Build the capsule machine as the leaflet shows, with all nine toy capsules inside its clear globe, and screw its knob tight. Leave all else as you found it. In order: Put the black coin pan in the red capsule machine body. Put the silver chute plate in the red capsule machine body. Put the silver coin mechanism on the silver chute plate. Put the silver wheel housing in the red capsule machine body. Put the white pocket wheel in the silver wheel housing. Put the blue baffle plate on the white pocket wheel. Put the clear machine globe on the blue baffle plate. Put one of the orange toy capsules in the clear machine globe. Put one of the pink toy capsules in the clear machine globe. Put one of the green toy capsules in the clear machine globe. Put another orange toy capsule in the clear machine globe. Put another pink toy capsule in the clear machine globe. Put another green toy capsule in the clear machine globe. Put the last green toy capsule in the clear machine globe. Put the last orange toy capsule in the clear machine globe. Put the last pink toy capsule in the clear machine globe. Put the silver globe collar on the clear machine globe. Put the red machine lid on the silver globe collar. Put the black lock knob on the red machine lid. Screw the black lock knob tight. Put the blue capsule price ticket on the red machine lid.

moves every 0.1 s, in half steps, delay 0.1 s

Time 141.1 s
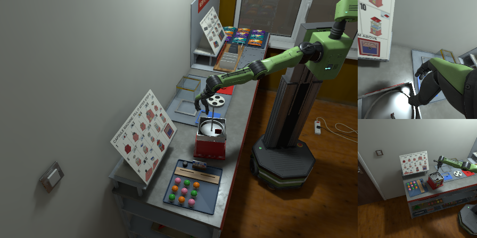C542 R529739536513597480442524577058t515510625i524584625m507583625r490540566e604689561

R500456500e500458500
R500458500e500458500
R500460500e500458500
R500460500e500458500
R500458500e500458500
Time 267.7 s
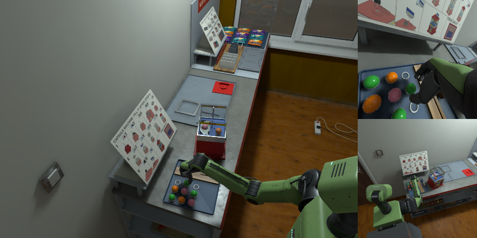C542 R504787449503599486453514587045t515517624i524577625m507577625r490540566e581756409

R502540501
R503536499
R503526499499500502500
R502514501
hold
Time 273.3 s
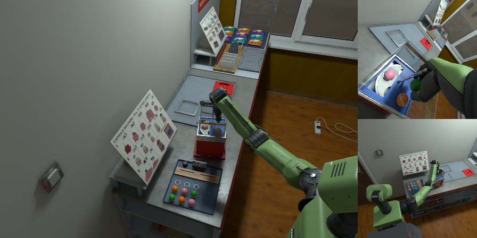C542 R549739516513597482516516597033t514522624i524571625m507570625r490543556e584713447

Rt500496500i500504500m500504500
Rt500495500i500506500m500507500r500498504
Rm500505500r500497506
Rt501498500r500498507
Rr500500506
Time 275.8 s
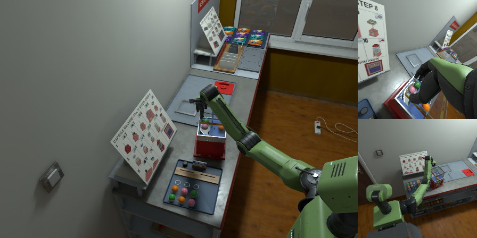C542 R520722503499600496486504599046t515517624i524577625m507577625r490540566e571712441

R443548434499488502500
R449560432497490501500
R454568431497490501500
R457572430497490501500
R459574429496488503500
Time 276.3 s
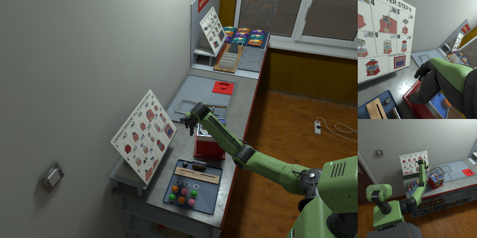C542 R507738485498600494476505597046t515517624i524577625m507577625r490540566e568726432

R461574430496490503500
R464574429494490503500
R465574428494488503500
R465574428494488506500
R468574427494488506500
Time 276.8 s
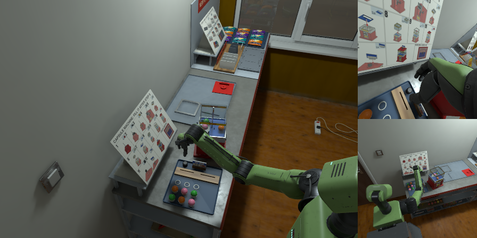C542 R498758467496599489466509594046t515517624i524577625m507577625r490540566e569740421

R470574426493488505500
R471574424492488507500
R472572427493488508500
R475564433493488508500
R479556443494490506500
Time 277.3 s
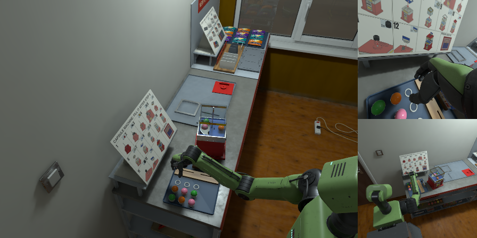C542 R490776448491598482456512589046t515517624i524577625m507577625r490540566e571751409

R485544453495492504500
R490534465495494504500
R493518480
hold
hold
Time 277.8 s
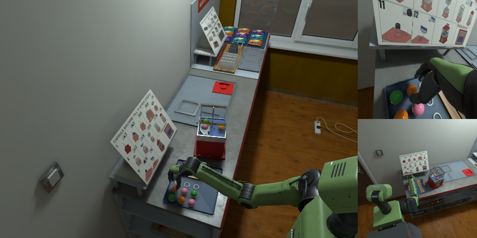C542 R488784440489597479451513586046t515517624i524577625m507577625r490540566e572754403

hold
R501516498
R501534498
R502544497499500502500
R501542498
R501536498
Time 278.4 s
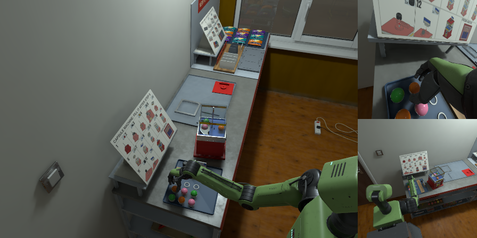C542 R488791440489597478451513586046t515517624i524577625m507577625r490540566e574756402

R504528497
R501514498
hold
hold
R500500500t500504500i499495500m500495500
Rt500505500
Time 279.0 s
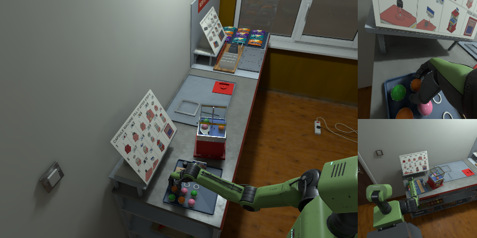C542 R488795440489597478451514586045t515517624i524577625m507577625r490540566e574756402

Rt500505500i500495500m500495500
R501500498500500500500t500504500i500495500m500494500
Rt500504500i500495500
Rt500504500i500495500m500494500
R500500500t500501500i500499500m500499500
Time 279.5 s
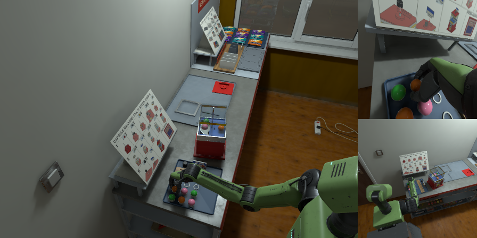C542 R488795440488597478451514586032t515523625i524569626m507569626r490540566e575756401

Rt500506498i500498499m500497498r500500499
Rt501510498i499496499m500495498r500500497
Rt501512498i499495499m499494498
Ri499494499r500500497
Rm500493498r500500497
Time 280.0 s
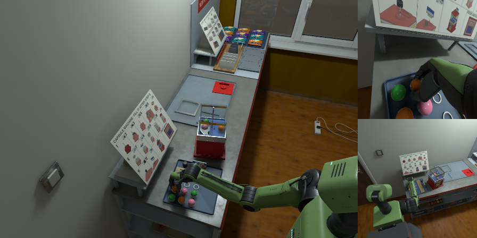C542 R488795440489597478451514586029t515524624i523569625m506568625r490540563e575756401

hold
Rt500511497m500494498r500500497
hold
R502496501r500501497
R506486510501502498500
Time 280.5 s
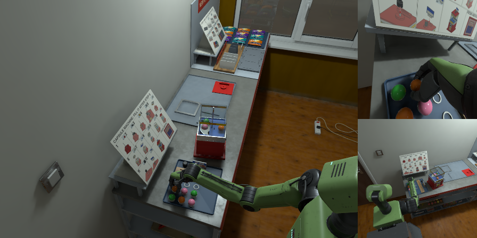C542 R489795440489597478451514586029t515524624i523568625m506568625r490540558e575756402

R512472520504504497500
R518454533505506496500r500501499
R523442540506508494500
R530428549507510492500
R533420555507512492500r499501499
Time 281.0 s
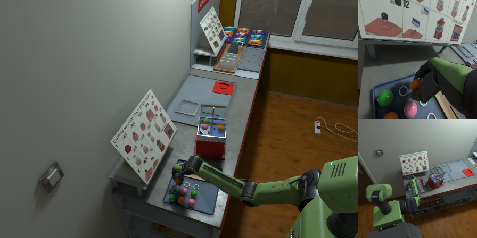C542 R494783449492598483457512590029t515524624i523568625m506568625r490542556e575753408

R537416557508512493500
R539416556509512491500
R539416556509512491500
R539416556508512491500
R542416556508512493500
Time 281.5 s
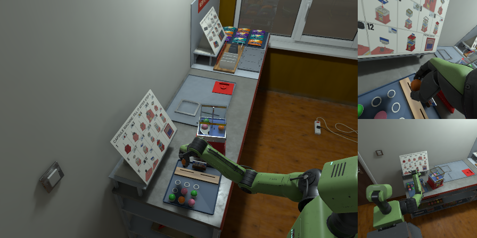C542 R504761464497600491468508594029t515524624i523568625m506568625r489543556e575745420

R543416554508512493500
R546416553508512493500
R546416553507512495500
R546416553507512495500
R549418552507512495500
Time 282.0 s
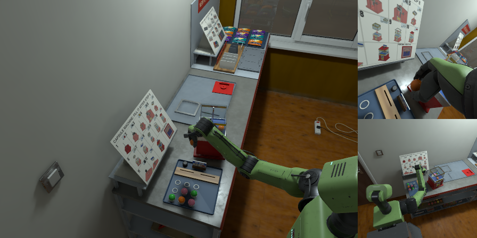C542 R515739478501600498479502598029t515524624i523568625m506568625r489543556e575733431

R550422553507510495500
R550430553506510497500
R553438557505512496500
R556444559505512496500
R563452563503514495500
